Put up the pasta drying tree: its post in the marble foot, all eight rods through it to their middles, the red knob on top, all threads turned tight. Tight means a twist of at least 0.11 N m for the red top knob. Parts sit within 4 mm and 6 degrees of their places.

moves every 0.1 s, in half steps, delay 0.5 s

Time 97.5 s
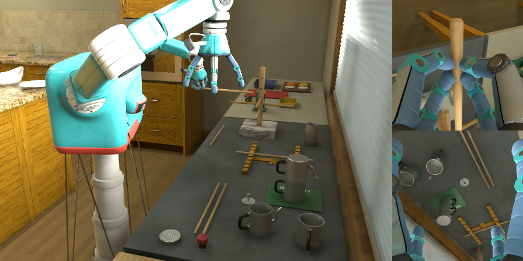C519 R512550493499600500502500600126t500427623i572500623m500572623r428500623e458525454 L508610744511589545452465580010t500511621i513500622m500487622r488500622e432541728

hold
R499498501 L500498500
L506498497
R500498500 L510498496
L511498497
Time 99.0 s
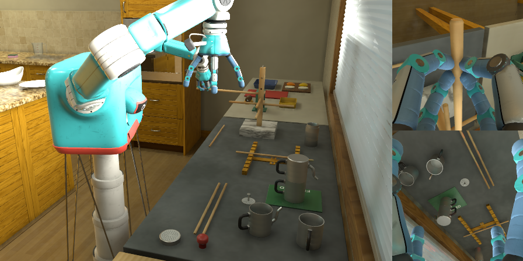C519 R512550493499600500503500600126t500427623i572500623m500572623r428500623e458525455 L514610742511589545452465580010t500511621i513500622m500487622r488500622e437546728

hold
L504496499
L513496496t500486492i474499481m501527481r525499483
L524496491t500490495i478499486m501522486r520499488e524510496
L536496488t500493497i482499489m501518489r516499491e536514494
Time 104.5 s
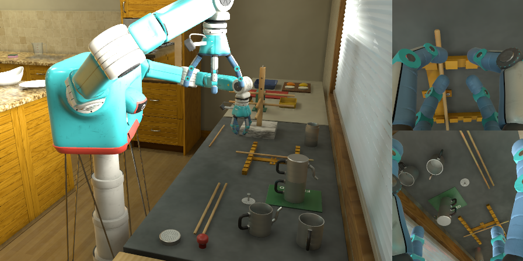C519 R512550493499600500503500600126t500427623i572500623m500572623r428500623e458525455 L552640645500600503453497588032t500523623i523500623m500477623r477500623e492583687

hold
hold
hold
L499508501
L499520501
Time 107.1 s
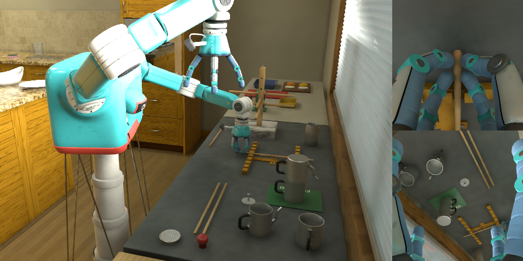C519 R512550493499600500503500600126t500427623i572500623m500572623r428500623e458525455 L551659640499600501453499588015t500513623i514500623m500485623r486500623e492594679

Li490500496m500507495r508500495
Lt500494497i490500495m500508495r509500495
Lt500493496i489500494m500510494r511500494
Lt500492495i488500493m500511494r512500493
Lt500491495i486500492m500512493r513500492
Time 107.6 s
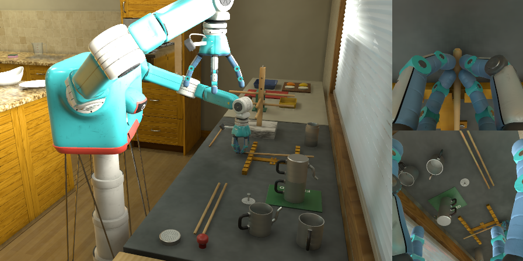C519 R512550493499600500503500600126t500427623i572500623m500572623r428500623e458525455 L551659640499600501453499588009t500510623i511500623m500488623r489500623e492594680

L497486500
L497474500
L500460500
L500450500
L497436500
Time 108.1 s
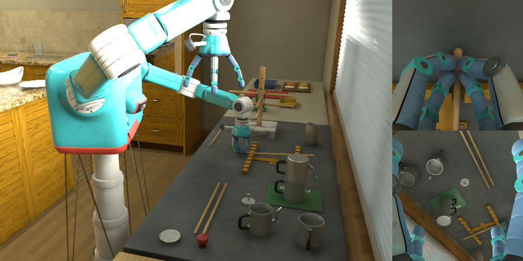C519 R512550493499600500503500600126t500427623i572500623m500572623r428500623e458525455 L551659640499600501453499588008t500510623i511500623m500488623r489500623e492594679

L497424500
L497416500
L497412500
L499420499
L500432500
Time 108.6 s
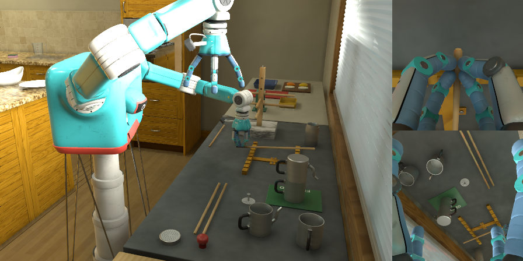C519 R512550493499600500503500600126t500427623i572500623m500572623r428500623e458525455 L551650640499600501453499588008t500510623i511500623m500488623r489500623e492590681

L499450501
L497466500
L497482500
hold
hold
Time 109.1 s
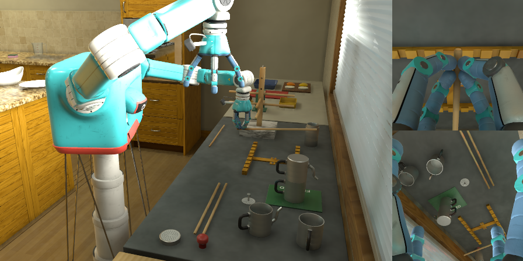C519 R512550493499600500503500600126t500427623i572500623m500572623r428500623e458525455 L551629640499600501453499588008t500510623i511500623m500488623r489500623e494581685

hold
B500500495
B500500482
B500500464
R494496497 L497496497500502500500 B500499449
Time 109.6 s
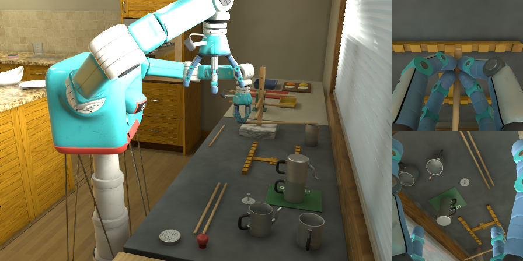C519 R512550493499600500503500600126t500427623i572500623m500572623r428500623e458525455 L551623640499600501453499588008t500510623i511500623m500488623r489500623e495577685

L499496496 B500497443
R499498499 B500495443
B500493449
B500491463
R501498501 B500490482
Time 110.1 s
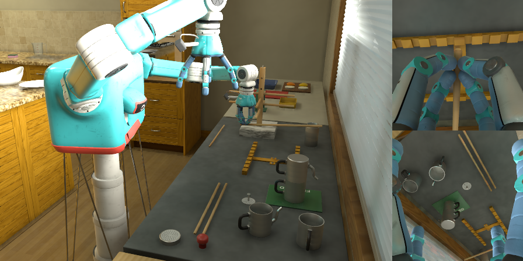C519 R505550487499600500510500600126t500427623i572500623m500572623r428500623e451525453 L555623631499600501459499591008t500510623i511500623m500488623r489500623e500577681

L500498503
R500496506 L497498506
R496496504
hold
R499498499
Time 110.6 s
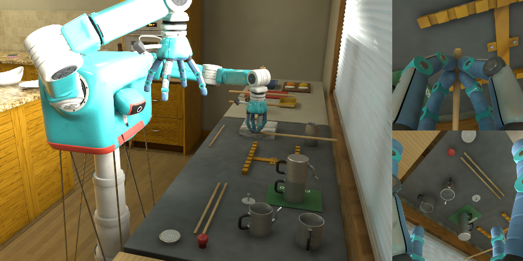C519 R487550474499600501527500596126t500427623i572500623m500572623r428500623e426525450 L561623606499600501477499597008t500510623i511500623m500488623r489500623e518577664

hold
hold
L497494503500508500500 B500500500
L497494503501520499500
L497492506500530497500
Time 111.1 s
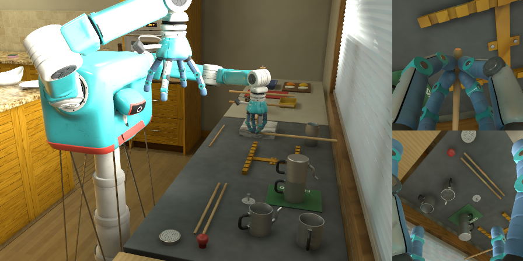C519 R487550474499600500527500596126t500427623i572500623m500572623r428500623e425525450 L561623607499600501477499597008t500510623i511500623m500488623r489500623e519577664

L497490508500538497500
L497488508500544497500
L497486508502548496500
L497488511502550496500
L497488511502550496500
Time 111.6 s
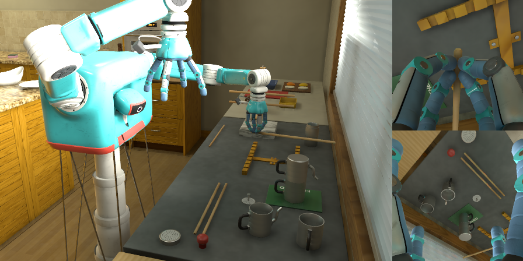C519 R487550474499600500527500596126t500427623i572500623m500572623r428500623e425525450 L561623607500600502487498599008t500510623i511500623m500488623r489500623e519577664

L497488511502550496500
L497488508503550497500
L497488508501548499500
L495486510500550497500
L495488510500550497500
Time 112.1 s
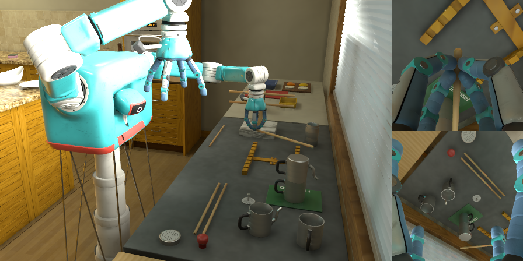C519 R487550474499600500527500596126t500427623i572500623m500572623r428500623e425525450 L561620610503600501531498595008t500510623i511500623m500488623r489500623e518574668

L497488511502548496500
L498488510502550496500
L498488510502550496500
L495488510500550497500
L495488510500550497500
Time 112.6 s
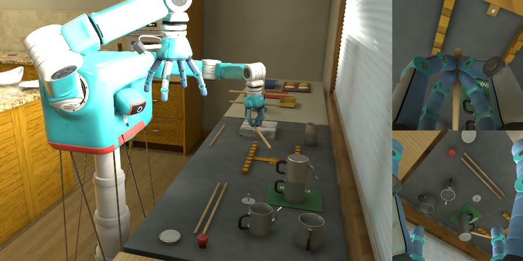C519 R487550474499600500527500596126t500427623i572500623m500572623r428500623e425525450 L561618612506600500571495570008t500510623i511500623m500488623r489500623e517572672

L497488511502550496500
L495488510502550496500
L497488508503550497500
L498488510503550497500
L498488510500550497500
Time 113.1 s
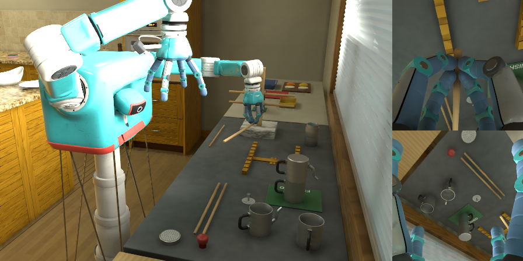C519 R487550474499600500527500596126t500427623i572500623m500572623r428500623e425525450 L560615615509600497595493530008t500510623i511500623m500488623r489500623e516570676

L497488511500550497500
L497486511502550496500
L495486510502550496500
L497488508500550497500
L498488510500550497500
